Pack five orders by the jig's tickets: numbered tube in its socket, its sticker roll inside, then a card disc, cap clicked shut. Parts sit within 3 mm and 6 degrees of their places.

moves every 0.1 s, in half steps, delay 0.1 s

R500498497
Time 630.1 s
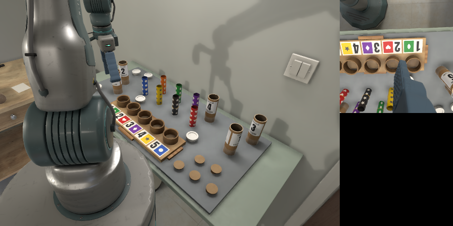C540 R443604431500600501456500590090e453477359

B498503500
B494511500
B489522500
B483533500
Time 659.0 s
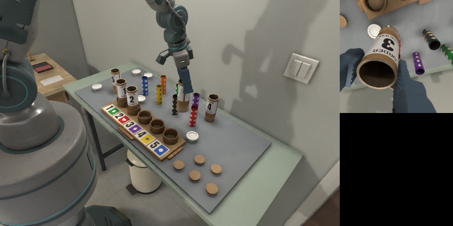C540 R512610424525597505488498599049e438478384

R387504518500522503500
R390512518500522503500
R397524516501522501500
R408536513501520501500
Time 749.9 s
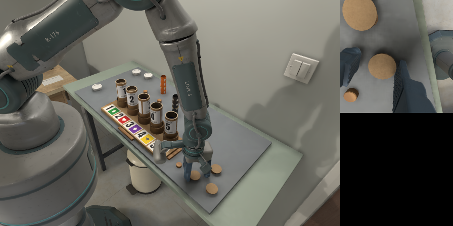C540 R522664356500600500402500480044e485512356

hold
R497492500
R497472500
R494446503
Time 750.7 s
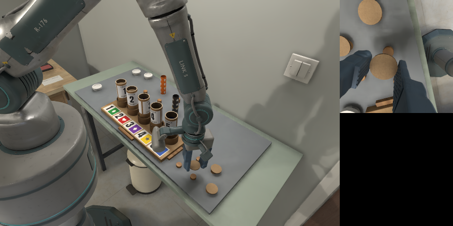C540 R520646359500600500402500480039e472496359

R461422554
R453432562
R446444573
R440456578
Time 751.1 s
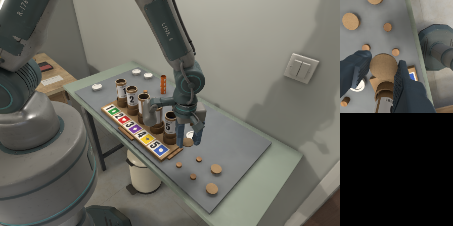C540 R510629373500600500402500480039e457485366

R439468583
R438476584
R438482584
R436488586
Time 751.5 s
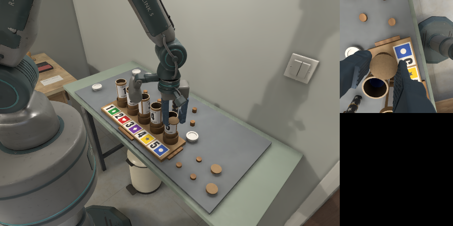C540 R498624389500600499402500480039e447480374

R436492586
R436494586
R439494586
R438494584
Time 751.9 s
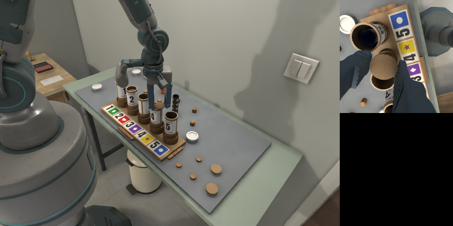C540 R485622407500600499402500480039e439478382

R441496581
R446500573
R458506557
R472510539
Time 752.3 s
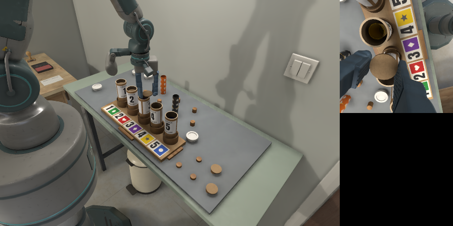C540 R474622424500600500402500480039e434479389

R486506517
R496500504
hold
R500498497500500500500
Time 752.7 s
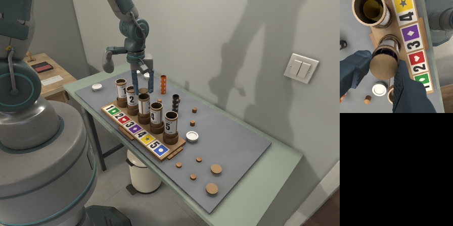C540 R471623428500600500402500480039e434479391

hold
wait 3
R498498496
hold
R498498496
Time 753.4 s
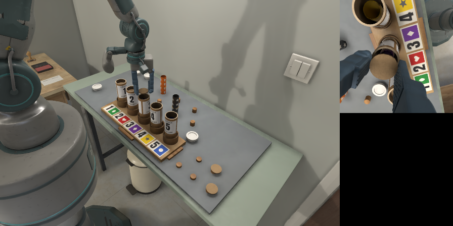C540 R471624427500600500402500480039e434479391

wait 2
R499506499
R499514499
R499518499
R499514499
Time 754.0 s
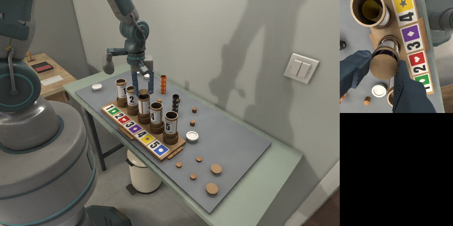C540 R471626427500600500402500480039e436481392

hold
hold
R499498499
hold
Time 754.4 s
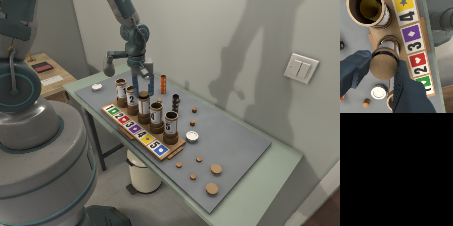C540 R471627427500600500402500480039e437481393

hold
hold
R498498496500500500515
hold
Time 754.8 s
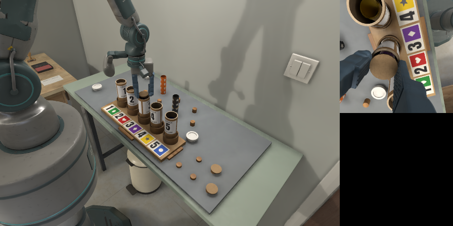C540 R471628427500600500402500480042e437481393

hold
hold
hold
hold
R500474494
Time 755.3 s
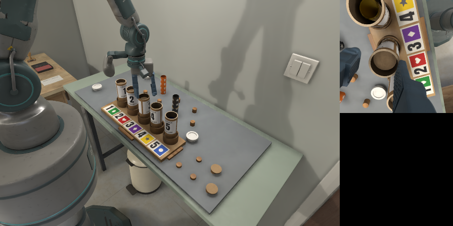C540 R471628427500600500402500480054e437481393

R505454488
R522450474
R541462459500502500500
R560480444500504500500
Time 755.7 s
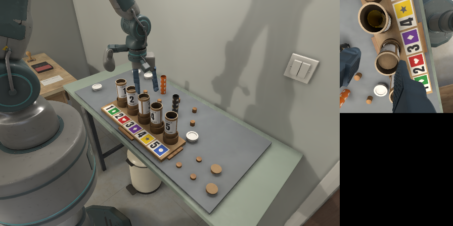C540 R476619422500600500402500481054e434477386

R573496434
R577508429500502500500
R578510428499504499500
R578510428
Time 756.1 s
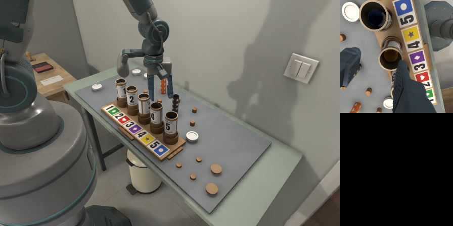C540 R492620408499600501401499483054e442479380

R577510429499502499500
R575512428499504499500
R578512428
R577516429500502497500
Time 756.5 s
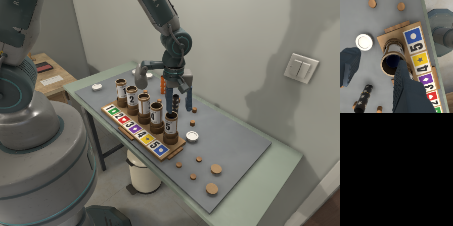C540 R509622393499600500401499486054e452483374

R577520429500502497500
R575526431499504499500
R573532434
R569542438499504499500
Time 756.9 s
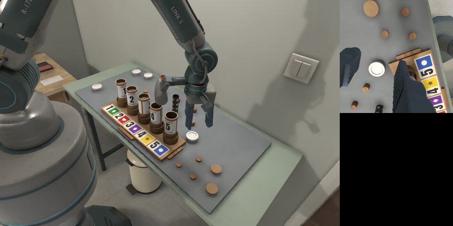C540 R527629376499600501401499488054e465491368

R566552441
R558566447
R547576456497502497500
R533580471
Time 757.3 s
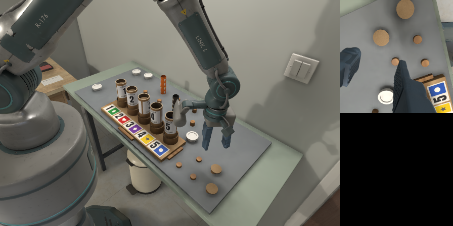C540 R539644365499600500401499490054e478503362

R522578482
R511566491500500497500
R503548497
R499522501
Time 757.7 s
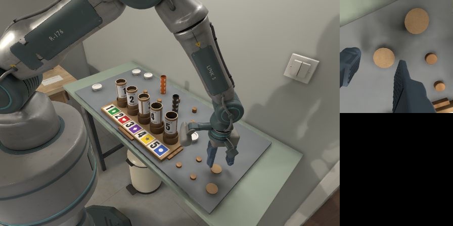C540 R542656363499600500401500490054e486514361

R496504502
R496498502
hold
hold
hold
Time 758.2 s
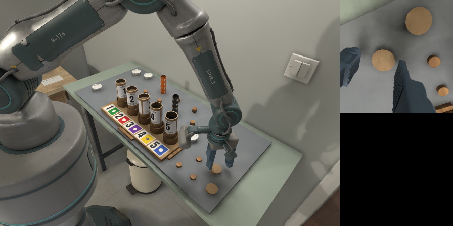C540 R541657363500600500401500490054e486514361

R497496503
R496496504
hold
hold
hold
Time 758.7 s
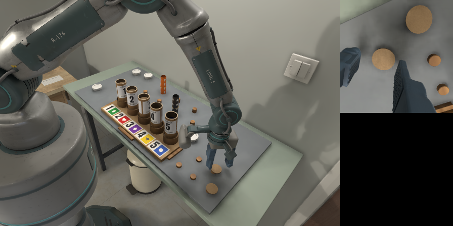C540 R541657364500600500401500490054e486514361

R497514500
R497530500
R499534501
R501526501
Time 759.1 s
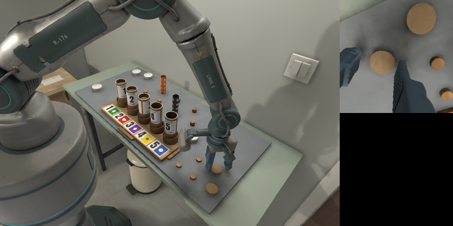C540 R541663364500600500401500490054e489518361

R501512501
hold
hold
hold
R497498500500500500483
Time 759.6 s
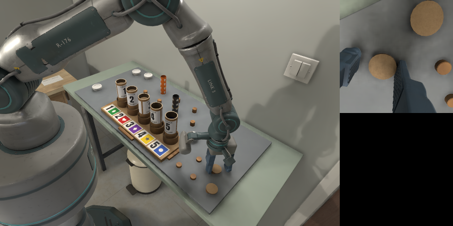C540 R542664364500600500401500490054e490519361

hold
hold
hold
hold
hold
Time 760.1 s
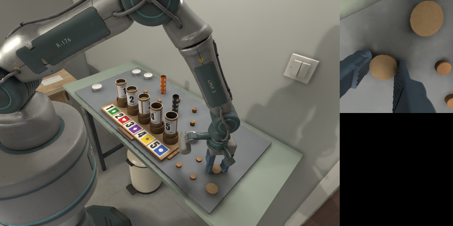C540 R542664364500600500401500490039e490520361

R496492502
R496472502
R494446503
R490420507
R481404515
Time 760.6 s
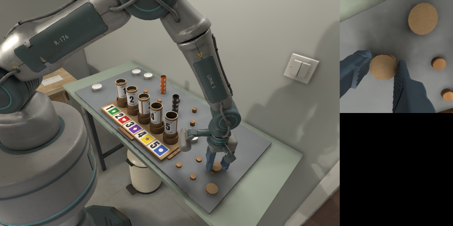C540 R541657364500600500400500490039e485512362

R473400524
R463406531
R450416541
R439428550
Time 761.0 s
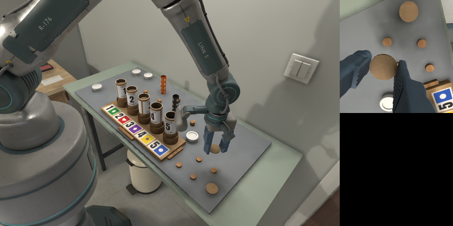C540 R535637370501600500401501490039e472497365

R431444556
R426456562
R423468565
R419478566
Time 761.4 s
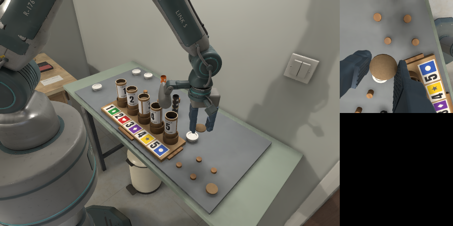C540 R521625382501600500400501490039e459487371

R417486568
R419488569
R420490568
R420492568
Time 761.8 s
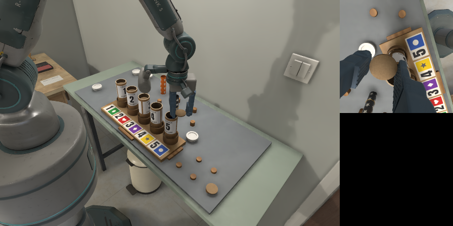C540 R504623397501600500400500490039e448482377

R424496563
R430500558
R448504544
R464508530
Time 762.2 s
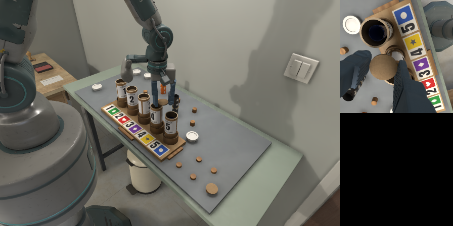C540 R487622411501600500401501490039e441479383

R482506513
hold
hold
R499498499500500500500
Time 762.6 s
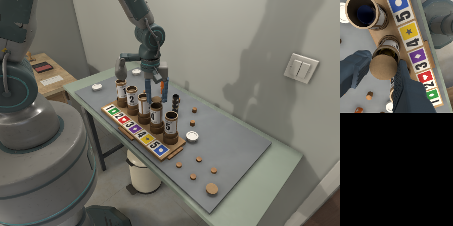C540 R485624413500600500400500490039e441480384

hold
hold
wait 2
R498498496
hold
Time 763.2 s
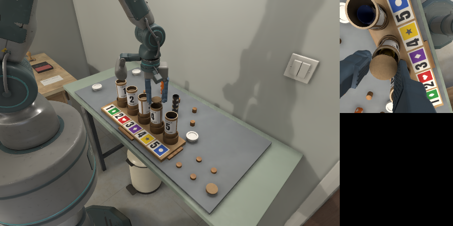C540 R485624413500600500400500490039e441480384

hold
hold
R497508497
R497516497
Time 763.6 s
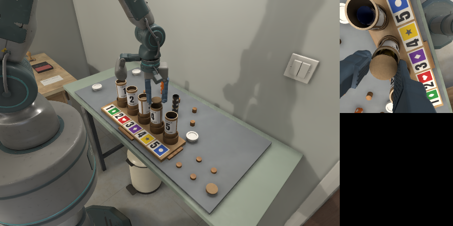C540 R485625412500600500400500490039e442480384

R497518497
R499512499
R499506499
hold
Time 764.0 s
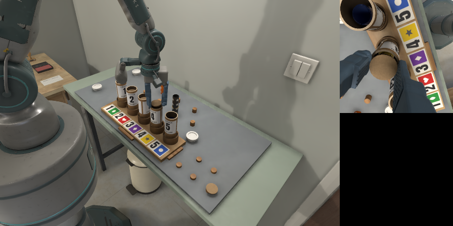C540 R485628412500600500400500490039e444482385

hold
R499498499500500500515
hold
hold
hold
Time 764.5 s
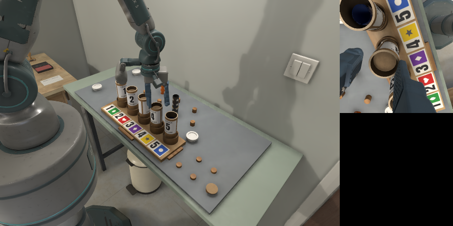C540 R485628412500600500401500490054e444482386

hold
hold
R498474493
R504452484
R519450465
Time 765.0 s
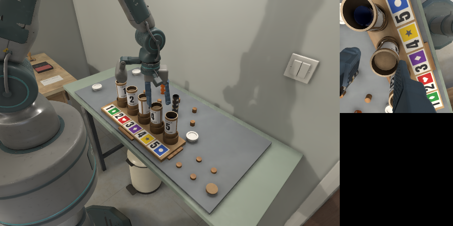C540 R486621410500600500401500490054e441479383

R535466448
R551490430
R559508416
R561524412
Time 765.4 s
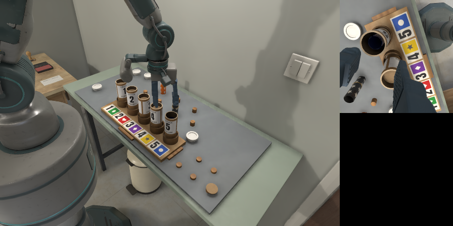C540 R497620395500600500400500490054e444479375

R561532412
R561538414
R561538414
R559540416
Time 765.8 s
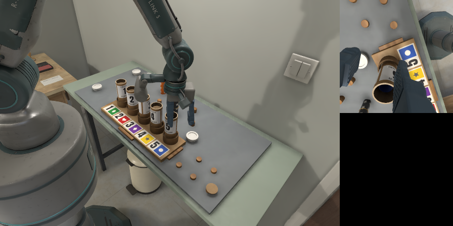C540 R511629376499600501401499490054e456485368

R558542417
R558546417
R557548419
R555552420
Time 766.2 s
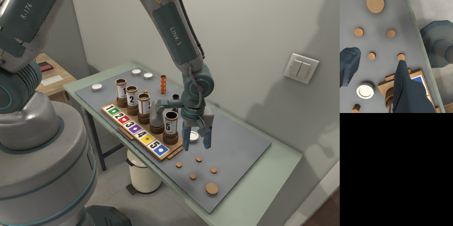C540 R522637361499600500401499490054e469494359

R554556425
R549562433
R539564443
R524556462500500497500
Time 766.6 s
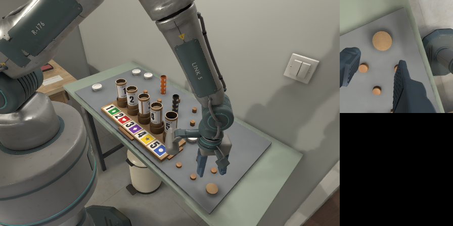C540 R532651346499600500401499490054e480506350

R512544481
R503524494
hold
hold
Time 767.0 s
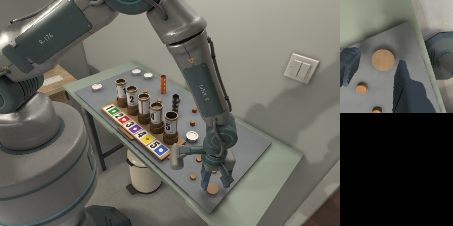C540 R534657343500600500401500490054e484511348

hold
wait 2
R497498503
hold
R497496503
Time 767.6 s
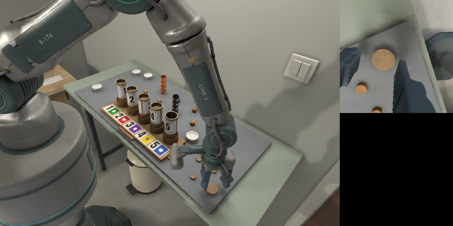C540 R534657344500600500401500490054e484511349

hold
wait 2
R497514500
R499530499
R500534500
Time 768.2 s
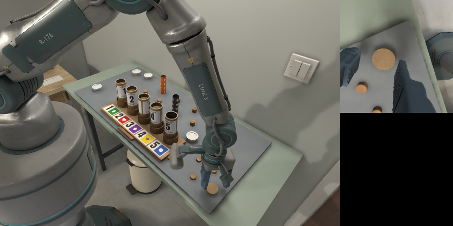C540 R534659344500600500401500490054e486514348

R503526500
R501512501
hold
hold
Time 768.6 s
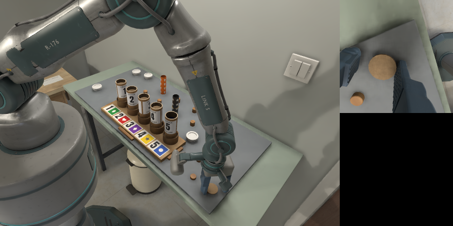C540 R535664344500600500401500490054e488517348

hold
R497498500500500500483
hold
hold
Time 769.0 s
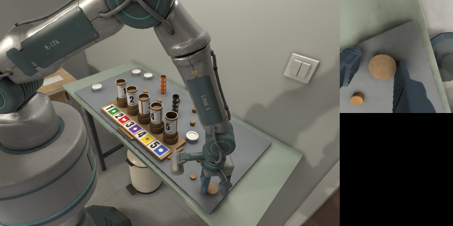C540 R535664343500600500401500490039e488517348

hold
R497492503
R493470507
R489442515
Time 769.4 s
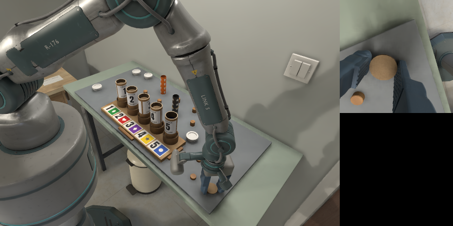C540 R535662344500600500401500490039e486515349

R478420532
R464412551
R456414565
R452422572
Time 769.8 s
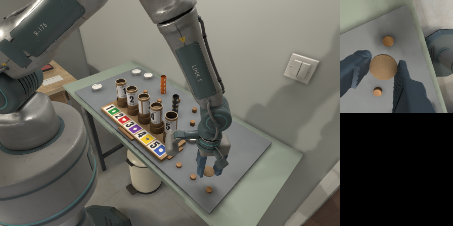C540 R527643356501600500401501490039e476500355

R449430575
R448434580
R445438583
R443440584
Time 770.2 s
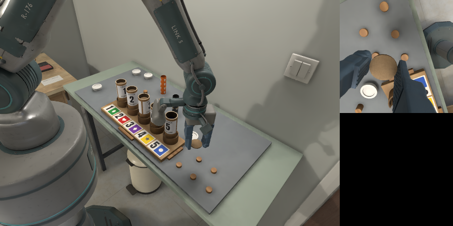C540 R518631371501600500401501490039e462488364

R443442584
R443444584
R445448583
R450454577
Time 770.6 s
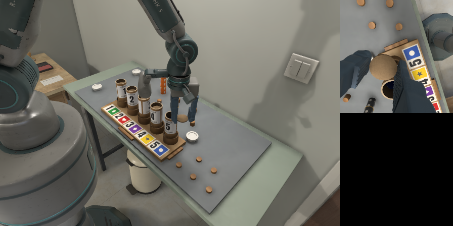C540 R506619388501600500401501490039e448480371

R460470561
R470484543
R484494523
hold
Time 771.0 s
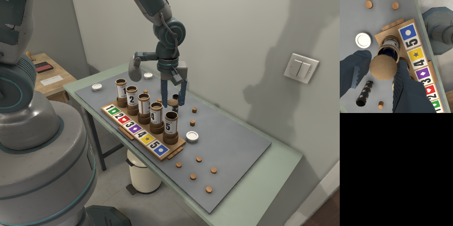C540 R500615398501600500400501490039e442478375

hold
hold
hold
hold
R497514500
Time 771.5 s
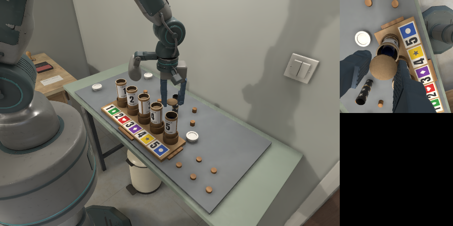C540 R500615398500600501401500490039e442478375

R497532500
R499544499
R499546499
R499538499
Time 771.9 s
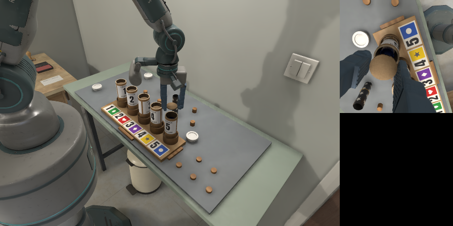C540 R500623398500600500401500490039e449482377

R497524500
R496510499
hold
hold
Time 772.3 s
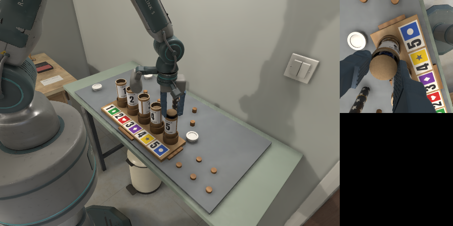C540 R500628398500600501401500490039e451483378

hold
hold
hold
R499498499
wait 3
R499498499500500500515
hold
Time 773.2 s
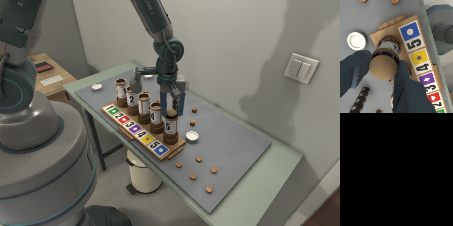C540 R500628398500600501401500490039e451483378

hold
hold
hold
hold
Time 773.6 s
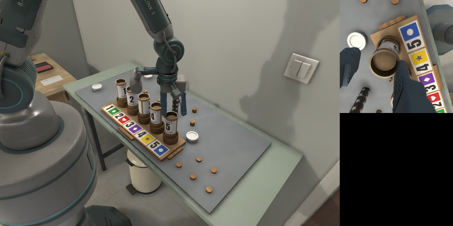C540 R500628398500600501401500490054e451483378

R492472503500500500512
R483446509
R467438524
R450446541500502500500
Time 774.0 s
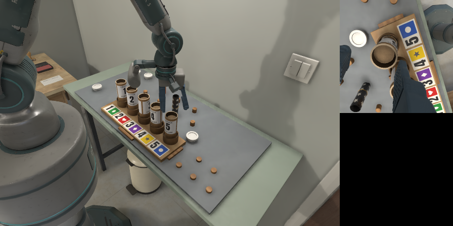C540 R495618402500600501400500490066e443479377

R436466560
R423486571500502500500
R418500574
R416506575501502501500
